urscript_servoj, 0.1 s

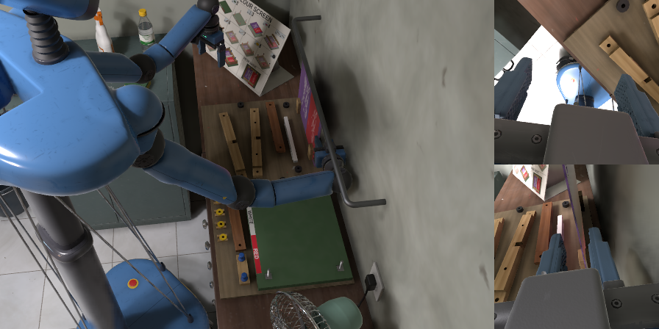R joints 30 34 53 75 -81 -91, 690 -316 199, 59 76 -26, 79 -62 0, 28. L joints 0 49 65 0 -114 0, 682 215 250, 0 0 -100, 0 -100 0, 94. Torso joints 827. Base. Camera -343 -992 1547, 45 45 -77, 71 -71 0
servoj([0.5151, 0.5945, 0.9199, 1.3162, -1.4134, -1.5878]) # right
rq_move(179) # right
servoj([-0.0014, 0.8489, 1.1359, -0.0002, -1.9852, 0.0007]) # left
rq_move(0) # left
set_torso([0.827])
set_base([0.000, 0.000, 0.0000])

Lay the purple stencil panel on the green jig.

servoj([0.4980, 0.6046, 0.8932, 1.3183, -1.3919, -1.5987]) # right
servoj([-0.0010, 0.8498, 1.1334, 0.0001, -1.9838, 0.0004]) # left
set_base([0.000, 0.000, -0.0001])
